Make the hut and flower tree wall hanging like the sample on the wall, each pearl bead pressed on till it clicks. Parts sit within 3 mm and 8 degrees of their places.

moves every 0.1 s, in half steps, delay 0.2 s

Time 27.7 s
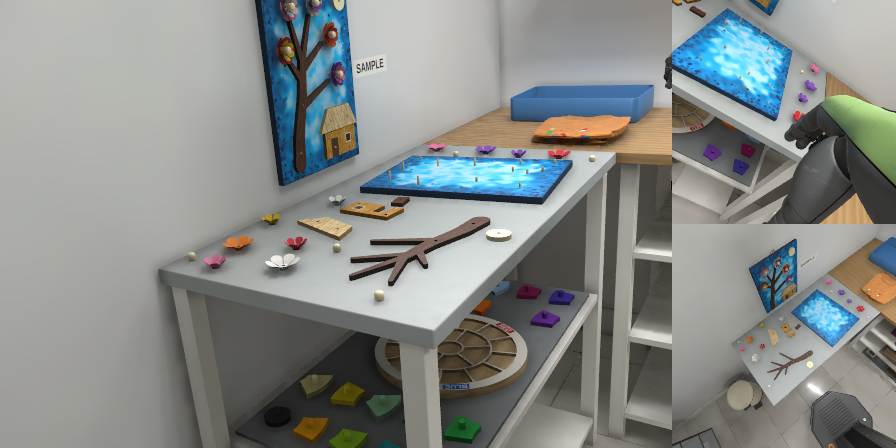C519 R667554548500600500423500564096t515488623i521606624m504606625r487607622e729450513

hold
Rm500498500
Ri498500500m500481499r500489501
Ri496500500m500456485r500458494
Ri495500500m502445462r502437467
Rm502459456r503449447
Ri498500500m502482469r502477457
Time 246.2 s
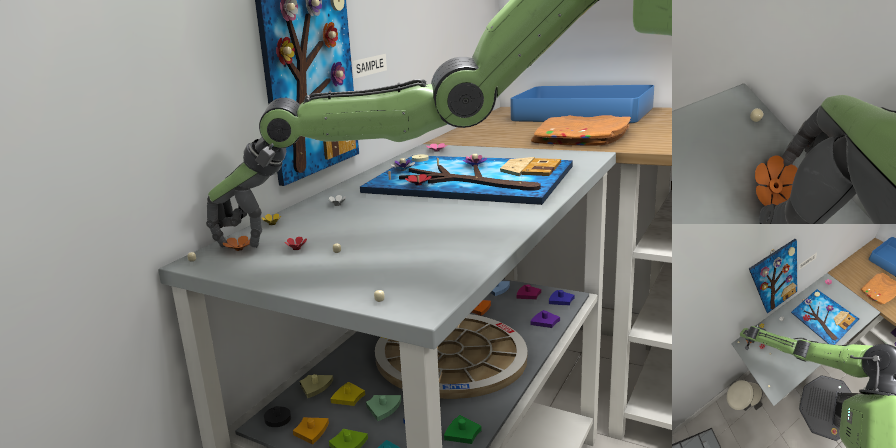C519 R448595506500600499404500528027t515517624i515574625m506544572r490540564e545540495

R503476503500502500500
R515458519497512497500
R532448540496522496500
R545460557496528496500
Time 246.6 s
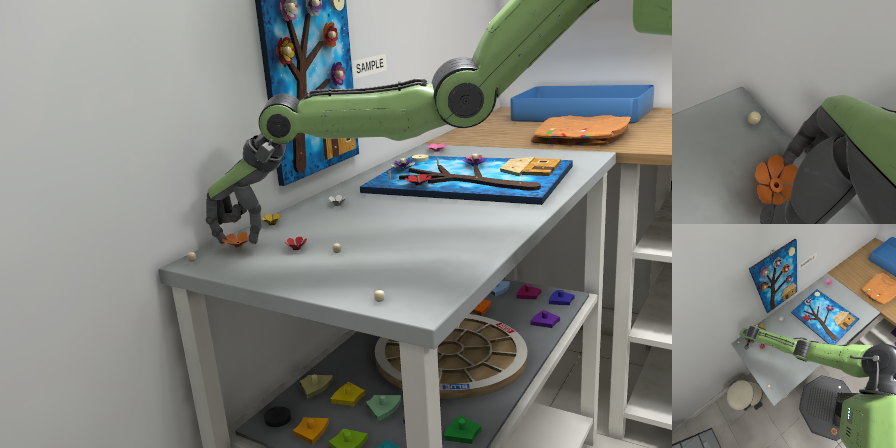C519 R448594506500600499404500528026t515517624i515574625m506544571r490540564e545540495

R554482568497532494500
R556494572497536494500
R556496572497536494500
R559498572498536496500
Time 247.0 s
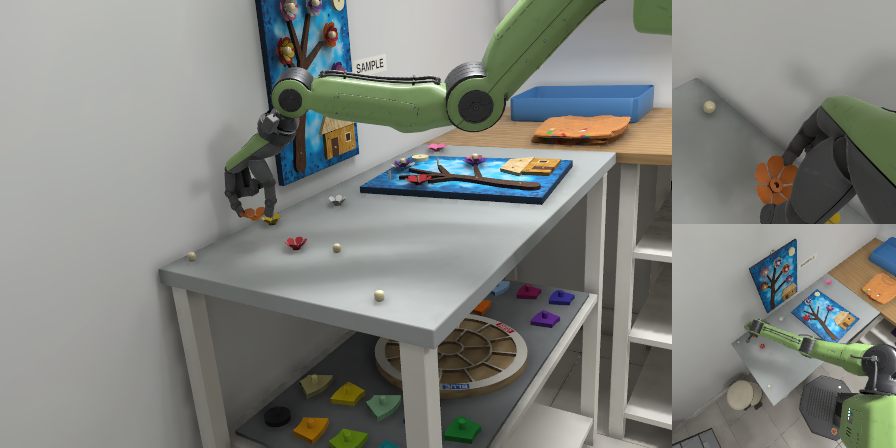C519 R457585517503600496411504546026t515517624i515574625m506544571r490540564e551544502

R560498574500536497500
R559498572501536499500
R559496575503536500500
R559496575504536501500
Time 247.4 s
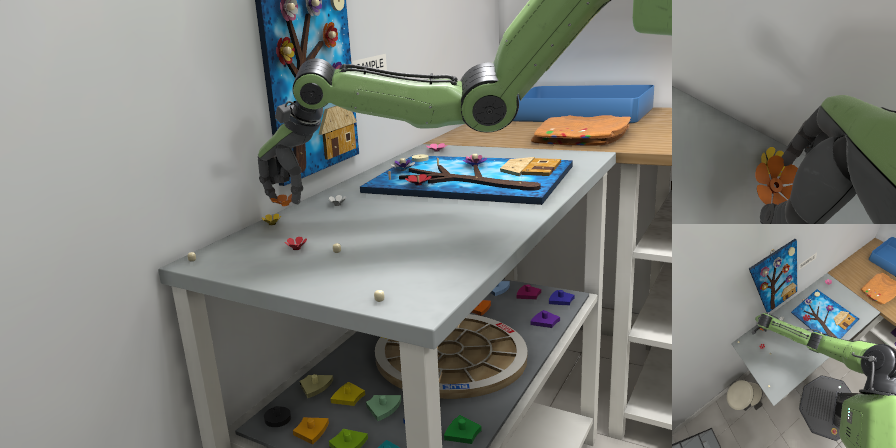C519 R469584532504600494427507568026t515517624i515574625m506544571r490540564e559546512

R559496575504534501500
R559496575507534501500
R556494570509532502500
R536496544506520503500
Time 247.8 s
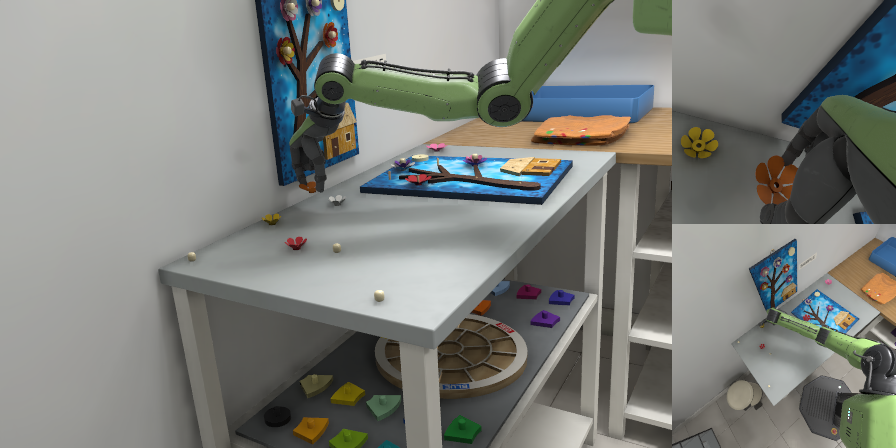C519 R482584548502600496448504585026t515517624i515574625m506544571r490540564e567546522

R512498516
hold
R500498500
hold
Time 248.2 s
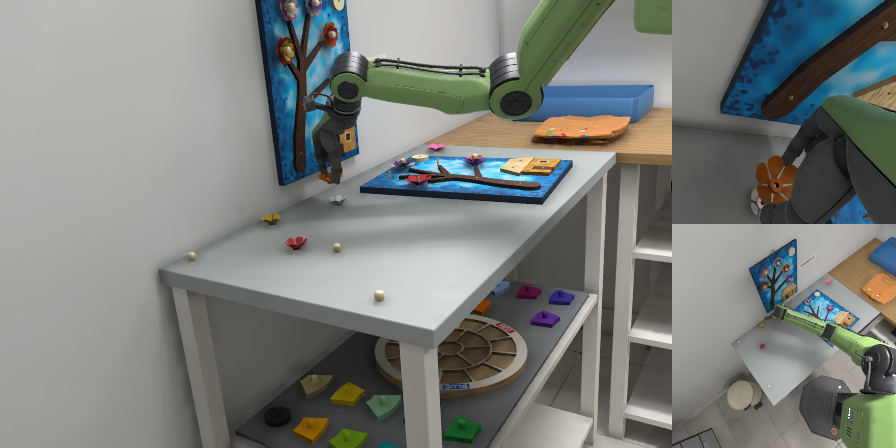C519 R489583557499600499461500592026t515517624i515574625m506544571r490540564e573545528

B500500492
B500500477
R501502501 B500500460
R503502503500502500500 B500500447
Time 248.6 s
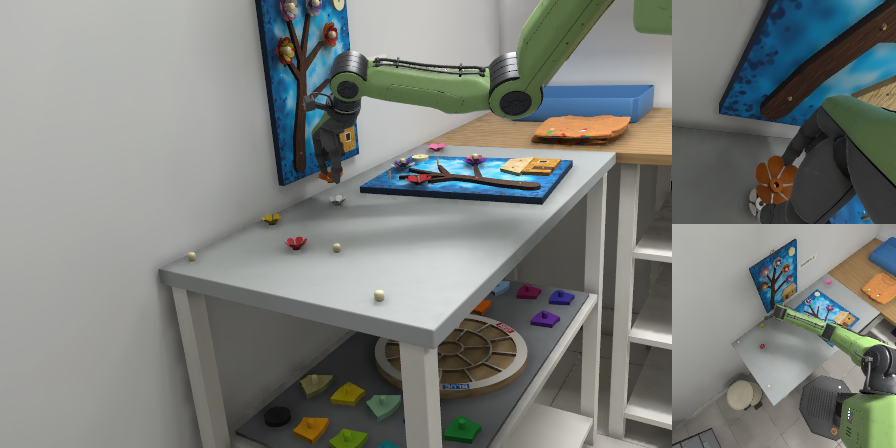C519 R490583558500600500461500592026t515517624i515574625m506544571r490540564e573544528

Ri501498500 B500500437
B500500431
Ri500498500 B500500428
R501498498 B500500431
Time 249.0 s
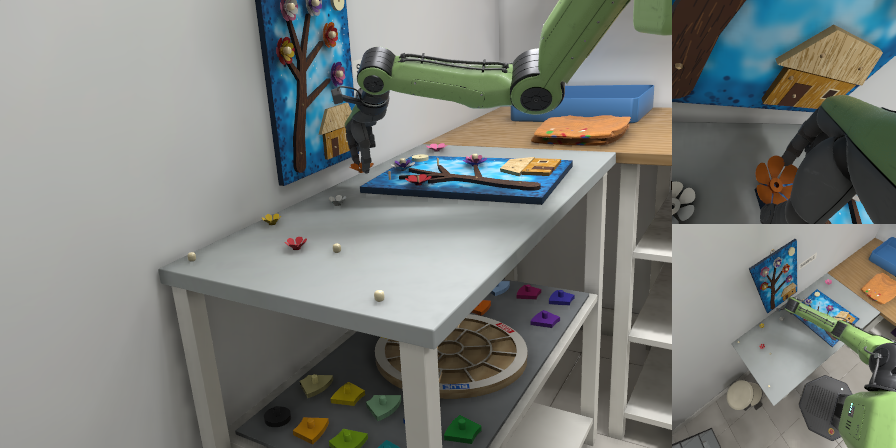C519 R509583576500600500476500597026t515518624i515574625m506544571r490540564e587544534

B500500437
B500500448
R498500499 B500500462
B500500478
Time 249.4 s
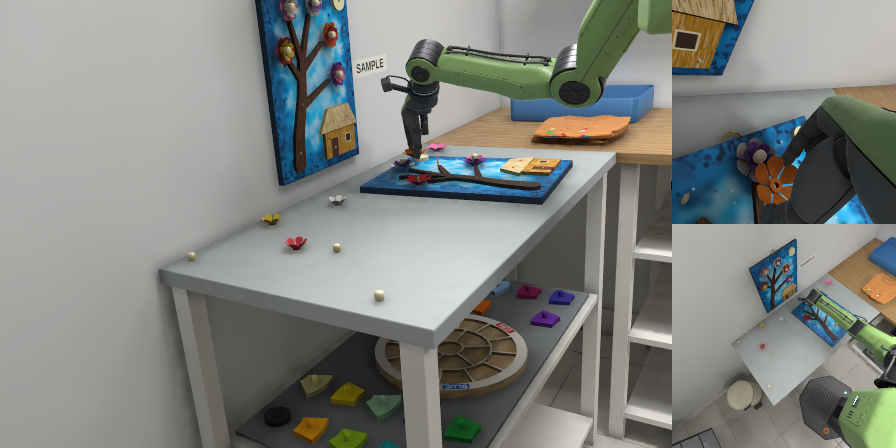C519 R536583595500600500494500600026t515517624i515574625m506544571r490540564e607544539

hold
R496498499
hold
hold
